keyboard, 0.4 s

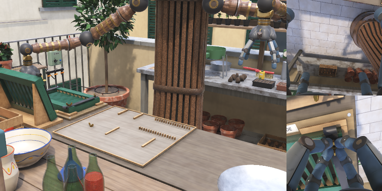R -751 636 2042, 0 100 2, 4 -2 100, 13, tips 0 -16 179, 16 -1 178, 2 16 179, -15 0 179. L 591 324 1584, 0 100 0, -95 0 -31, 195, tips 0 110 179, 110 0 179, 0 -110 179, -110 0 179. Base. Camera 728, 0 31 95, 100 -1 0

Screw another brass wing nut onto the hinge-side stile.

R> d1 r4 w6 i3 z28 thumb 0 -19 0 index 16 1 1 middle -1 15 0 ring -18 1 0
